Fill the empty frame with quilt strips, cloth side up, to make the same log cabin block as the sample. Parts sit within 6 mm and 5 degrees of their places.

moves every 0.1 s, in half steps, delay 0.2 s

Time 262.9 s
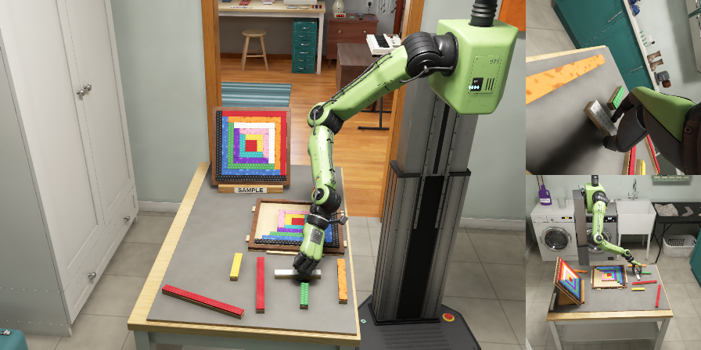C528 R527725533453588501499500400017t515524625i515570626m507544574r490540566e551643620

Rt500505499i500492499
Ri500495499
Rt501510497i502489497m500500498r500500498
Rt502517495i503484494m500500497r500500497
Rt502519494i503482493m500500497
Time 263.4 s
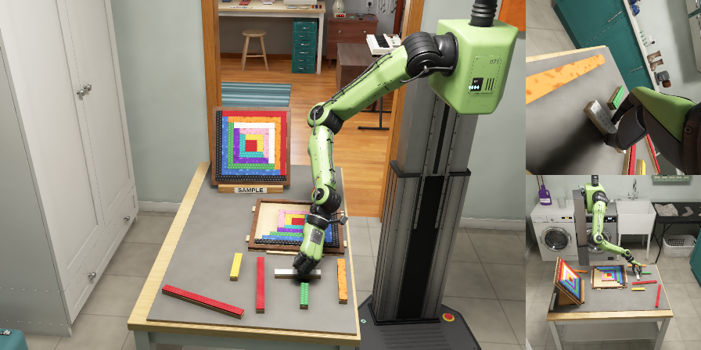C528 R527725533453588501499500400009t515529625i515562626m507544574r490540566e551643620

R500492500m500500497r500500497
R502476499m500500497r500500497
R518458488496490501500i503483494m500500497
R547446469490474499500m500500497r500500497
R575454453483464497500
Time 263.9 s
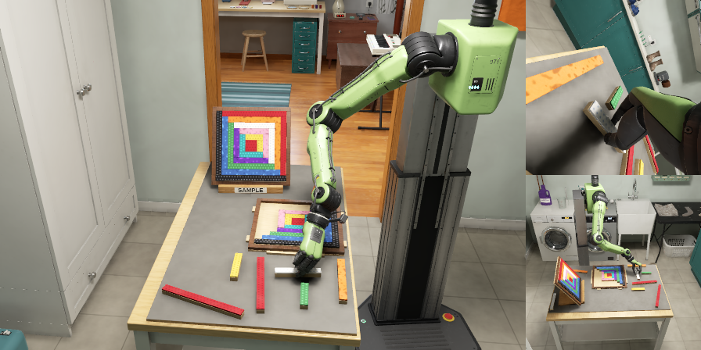C528 R527724533453588501499500400007t515530624i515561625m507544570r490540562e550641620

R597474448478462493500m500500497r500501497
R606492447475466490500
R606502449472472490500m500500497r500501498
R591506459475480490500
R564506474480488492500
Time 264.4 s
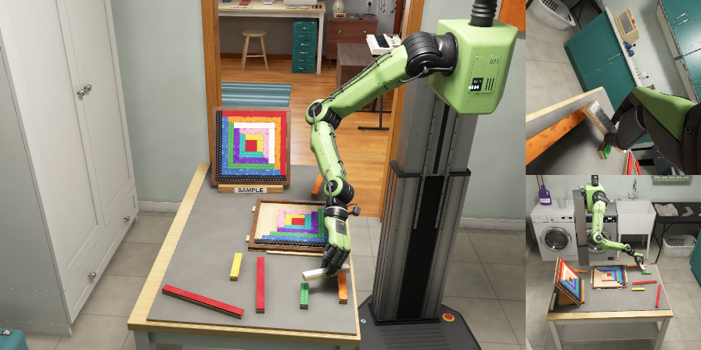C528 R545713521459588476526486404007t515530624i516561625m507544566r490541558e551643621

R536502486488494493500m500501499r500501499
R514500496496498498500
hold
hold
hold
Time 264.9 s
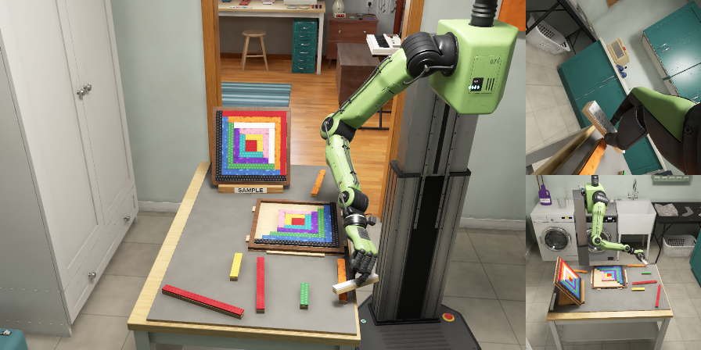C528 R564714512469584456537468413008t515530624i516561625m507545563r490542556e562653621

hold
R498502501
hold
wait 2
B498500496
B490500486
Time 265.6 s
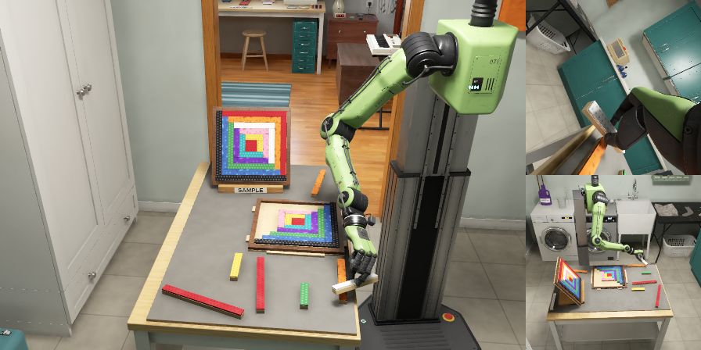C528 R563715512469584456537468413008t515530624i516561625m507545563r490542556e562653621

B480500472
R498496508 B470501458
B462502445
B455503437
B452503433
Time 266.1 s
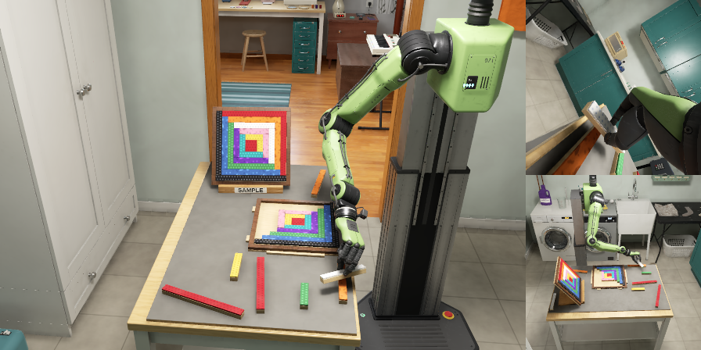C528 R555715527466584459530468410008t515530624i516561625m507545563r490542556e562653637

R500500500 B450503431
B451503431
R502498499 B453503434
B458503441
B465502451
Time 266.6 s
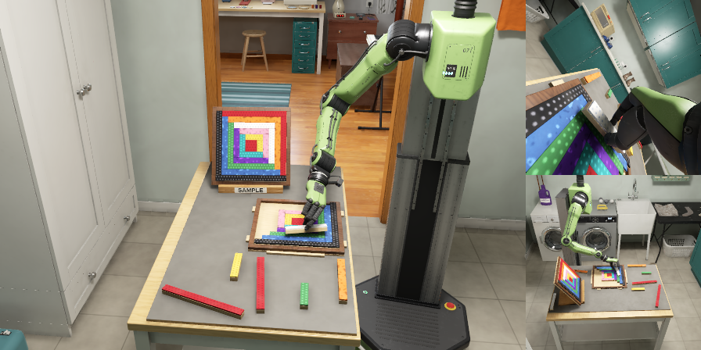C528 R534715584456584469505468405008t515530624i516561625m507545563r490542556e570653687

B475501465
R500502493 B485501479
hold
R500502493
hold
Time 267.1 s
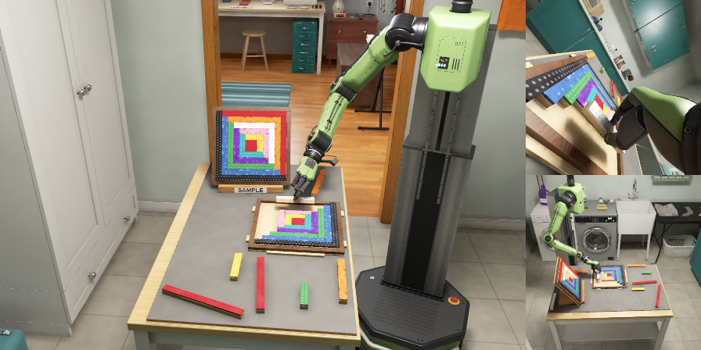C528 R530714621452584476490467406008t515530624i516561625m507545563r490542556e582653717

hold
hold
R501508494516508506500 B500500500
R499522484530512509500
R502528482522508505500
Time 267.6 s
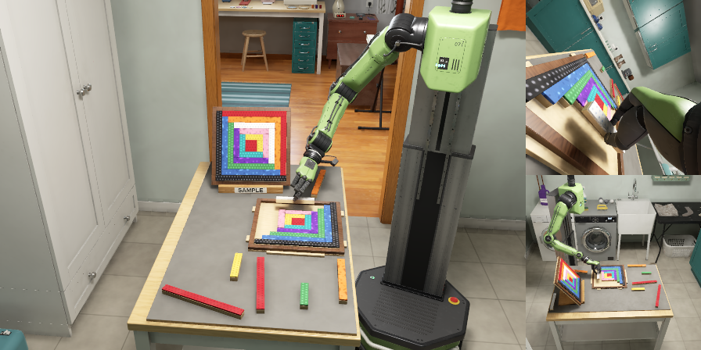C528 R530714621452584476490468406008t515530624i516561625m507545563r490542556e582653717

R502530489
R502520492
R504506488
R507498486500500500500
R508498487
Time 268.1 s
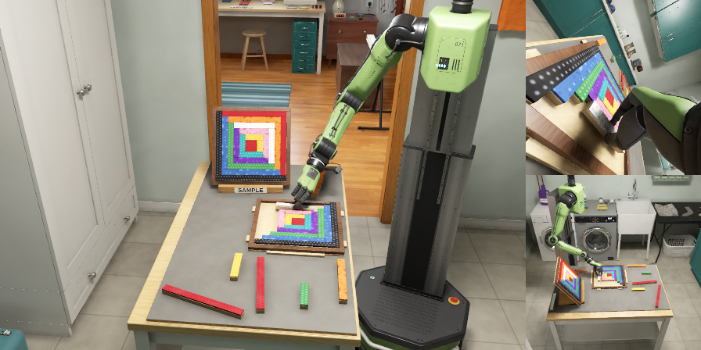C528 R530721618447585492485481403008t515530624i516561625m507545563r490542556e587660708

R512498490502500499500
R513500494i502485495r500501500
R507502500497500499500
R501502504493500497500
R501502504494500499500
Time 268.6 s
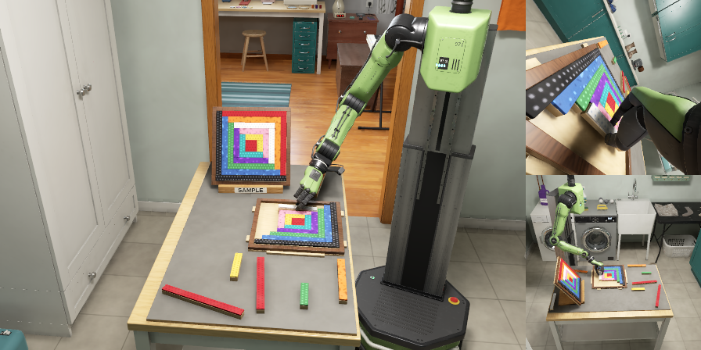C528 R532721615448585493485483403008t514529624i516560625m507545563r490543556e589662706

Rt505519494
R500500500
hold
hold
Rt503515496i502488496
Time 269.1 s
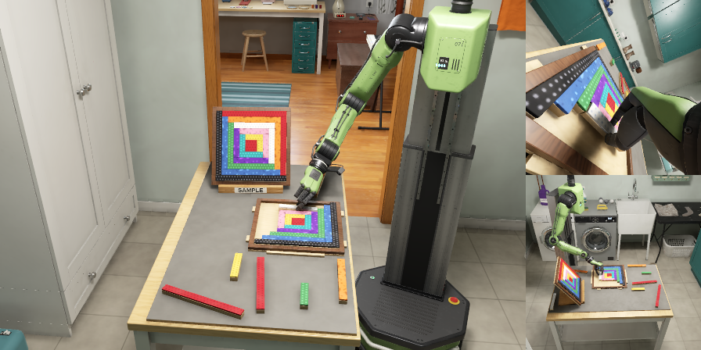C528 R533721616448585490485479403008t514530624i515561626m507545563r490543556e589661708

Rt501505499i501496499
Rt500499500i500501500
Rt500498500i500502500
Rt500497500i499503500
Rt500496500i499504500
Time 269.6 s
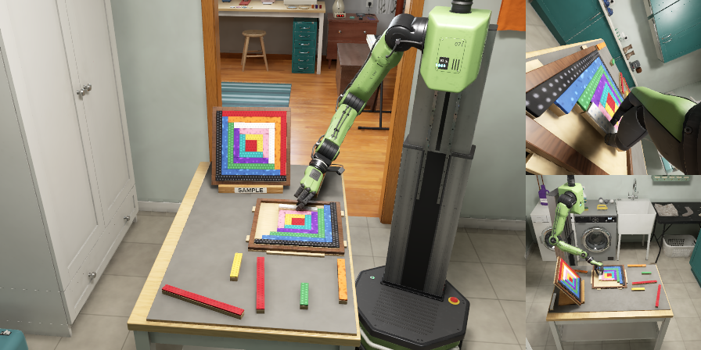C528 R533721616448585490485479403010t514529625i516562626m507545563r490543556e589661708

Rt501496500i500506500m500498503r500498504
Rt501498500m500499503r500497506
Rm499499507r500498507
Rm499500506r500499506
R500498500m499500506
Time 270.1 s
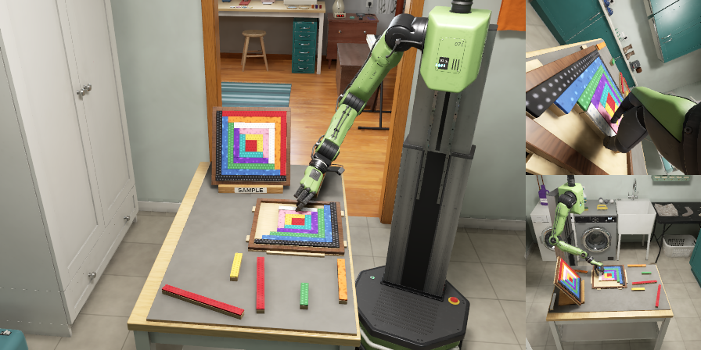C528 R533721616449585490485479403017t514524625i515568626m507544565r490541559e589661708

R500484500m500500504r500500503
R503472505499496503500
R514474529498476516500m500500502
R529484555496454527500
R539490570495444529500
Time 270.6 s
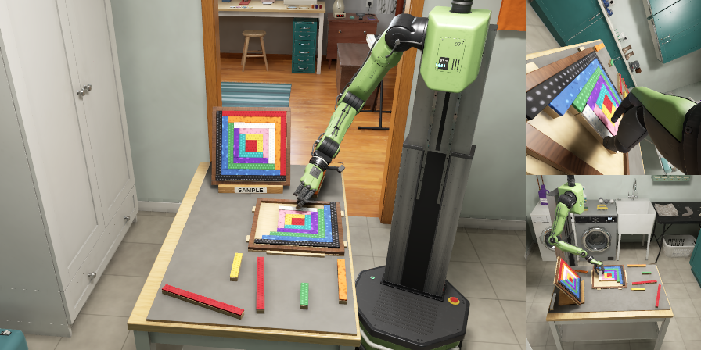C528 R533718616448585489486479403017t515524624i515570626m506543573r490540566e588660710

R542494578494442528500
R540496586493442526500
R536494594494442523500
R525494603493446514500
R514494613494454506500
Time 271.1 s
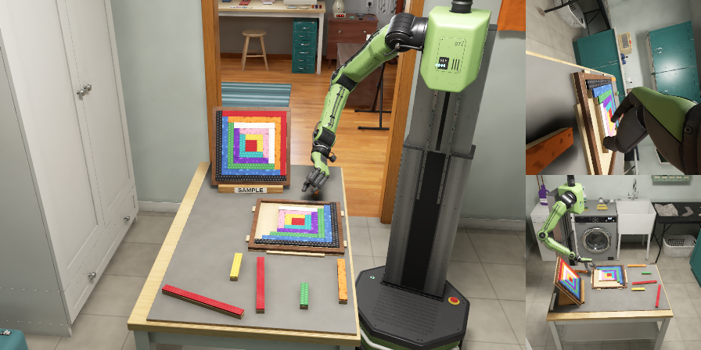C528 R543715634441569457540478411017t515524624i515570626m506543574r490540566e583643730

R494494619498464497500
R474494620501474490500
R456494615507486486500
R446492610512496482500
R435490605517504482500
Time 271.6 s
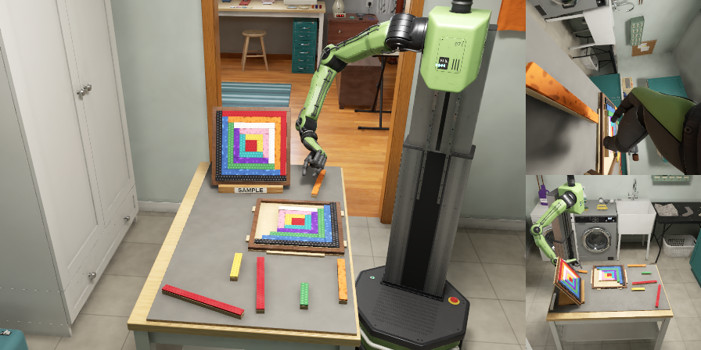C528 R545713664461565435572477434017t515524624i515570626m506543574r490540566e572625737

R429486600519510482500
R422482592522518483500
R416478584525524483500
R411472576525528483500
R407466566524532486500
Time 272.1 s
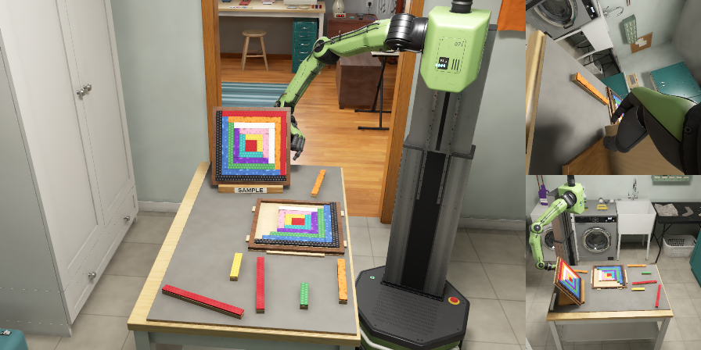C528 R528710694471580448564476427017t515524624i515570626m506543574r490540566e564617735

R400460556524538489500
R398454546522542490500
R394450532517546493500
R394446517513548498500
R396444502510546501500
